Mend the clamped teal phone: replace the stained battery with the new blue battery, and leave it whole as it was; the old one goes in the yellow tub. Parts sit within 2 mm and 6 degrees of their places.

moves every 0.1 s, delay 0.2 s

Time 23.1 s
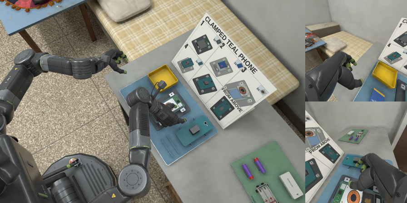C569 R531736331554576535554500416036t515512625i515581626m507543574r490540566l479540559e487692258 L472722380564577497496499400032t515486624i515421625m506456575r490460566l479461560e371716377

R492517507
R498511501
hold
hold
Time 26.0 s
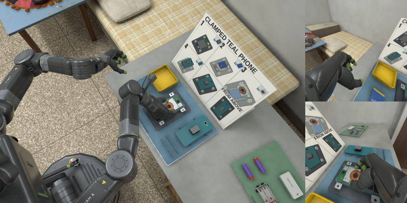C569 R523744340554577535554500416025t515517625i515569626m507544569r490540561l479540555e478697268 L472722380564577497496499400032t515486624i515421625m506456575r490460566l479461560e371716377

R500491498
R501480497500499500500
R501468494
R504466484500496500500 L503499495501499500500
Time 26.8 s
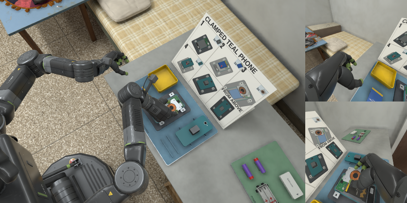C569 R525730331550577539562500421025t515517625i515569626m507544567r490541560l479541554e487688258 L475723378564577500500500400032t514486624i515421625m506456575r490460566l479461560e374717377

R513499444500484500500t500512498i501489497l500501498 L534509465500487501500
R513499444500485500500t501513498i501487497m500501498r499501498 L535509464500486501500e559502471
R512499444500485500500t501514498m500501498r499501498l500501498 L535509464500486501500e556499467
R512499445500485501500i502487497 L535509464500486501500e554498461
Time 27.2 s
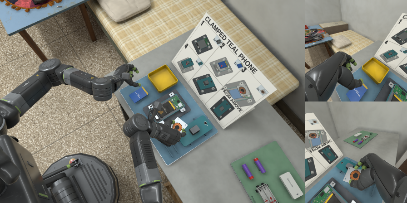C569 R531729309540577550577500437025t515517625i515569626m507545565r490542558l478541552e503686228 L488727365562578510517499401032t514486624i515421625m506456575r490460566l479461560e395720369

R512499448500485500500 L535510464500486502500e550486462
R510499453499487500500t501513498 L535510464500486501500e548471464
R507499464499490500500t501509499i501491498 L534509466500486501500e544470459
R504499478500494500500t500508499i500492498l500500501 L531511469500487501500e538481452
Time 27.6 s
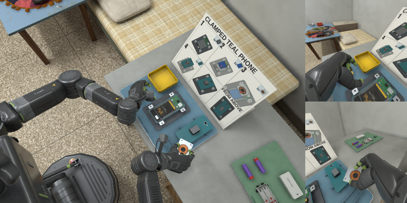C569 R536730286529577557589500455025t515517625i515569626m507545563r490543556l478542551e505685196 L504732350557579523538500407032t514486624i515421625m506456575r490460566l479461560e418718354

R502499490500497500500t500507499i500493498m500499502r500500501l501499501 L524519476500490501500e528489457
R500499498r500499502l501499502 L515524485500493500500e517494470
Rm500499503 L506520495e507498486
Rr500500502 L500513499e502500496
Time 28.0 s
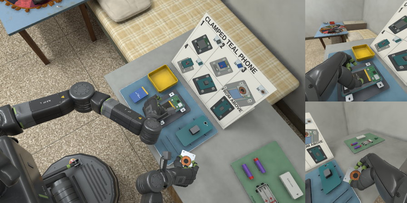C569 R538730277524577559593500462025t515517625i515569626m507545564r490542557l478541552e502686181 L516739338551580533553502415032t514486624i515421625m506456575r490460566l479461560e434709336

L498505500
hold
L499499500499500500500
hold
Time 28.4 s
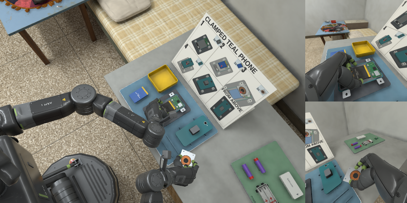C569 R538729278524577559593500462025t515517625i515569626m507544566r490542559l479541553e502686181 L517744337551579534554501416032t514486624i515421625m506456575r490460566l479461560e436708333

hold
hold
R498499501 L498499501
R498499502 L497499502
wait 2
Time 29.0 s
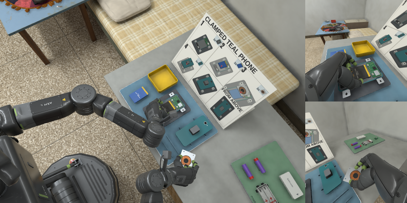C569 R538730278524577559593500462025t515517625i515569626m507544566r490542559l479541553e502686181 L517744337550580533554500416032t514486624i515421625m506456575r490460566l479461560e436708333

hold
L499500500t500496500i500503500
Lt500494500i500505500e501497500
L499500500500501500500
Lt500495500i500504500
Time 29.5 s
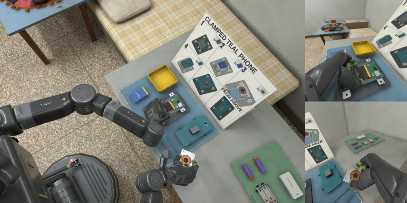C569 R538730278524577559593500462025t515517625i515569626m507544566r490542559l479541553e502686182 L517744338550580533554500416031t515485624i515422625m506456575r490460566l479461560e436709333

Lt500496500i500504500
Lt500496500i500504500
Lt500496500i500504500
Lt500496500i500504500
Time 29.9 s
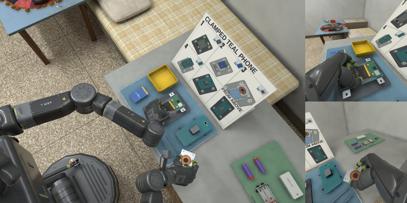C569 R538730278524577559593500462025t515517625i515569626m507544566r490542559l479541553e502686181 L517744338551580533554500416023t515480624i515427625m506456575r490460566l479461560e436708334

Lt500501500i500504500
Li500504500
Lt500496499i500503499m500500499r500500499
Lt500491498i501506498m500500497r500500498l500500498
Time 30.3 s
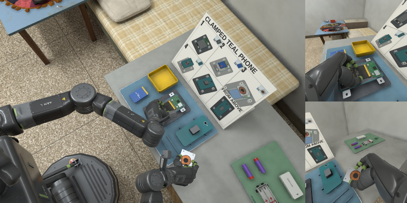C569 R538730278524577559593500462025t515517625i515569626m507544566r490542559l479541553e502686182 L517744338551580533554500416020t515478625i515431625m506456575r490460566l479461560e436708334

Lt500486497i501510497r500500497l500500497
Lt500488498i501509498m500500497r500500497
Lt500493499i501506499m500500497r500500497l501500497
Lt500494499i501504499m500500497r500500497
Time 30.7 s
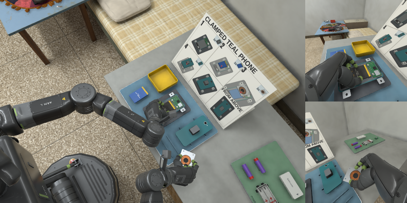C569 R538730278524577559593500462025t515517625i515569626m507544566r490542559l479541553e502686182 L517744338551580533554500416020t516478624i515431625m506456572r490460564l479461558e436708334

Lm500500497r500500497l500499498
Lm500500497r500499498
Lt499493499i500506499l500499499
L499498500t499494499i500505499m500500498r500499499l500499499
L499494500r499499499
L499488500t500494499e502489500
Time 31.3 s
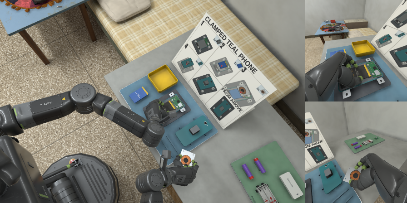C569 R538730278524577559593500462025t515517625i515569626m507544566r490542559l479541553e502686182 L517744338551580532554500416020t516478624i515430625m506456567r490460560l479460554e436708334

L499478505m500500501e501479504
L498471512499501502500e499476508
L497477528497502505500e495476515
L497490543496503507500e491482520
